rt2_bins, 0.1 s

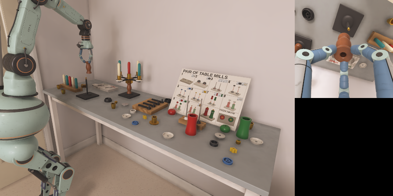R 427 57 278, 0 -1 -100, 13 99 -1, 30, tips 0 -24 146, 20 12 146, -19 12 146. Base. Camera -347 -1141 475, 74 59 -33, 63 -78 3

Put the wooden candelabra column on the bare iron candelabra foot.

0 129 133 126 128 128 128 227 128 128 128 128 128 128 128 128 128 128 128 128
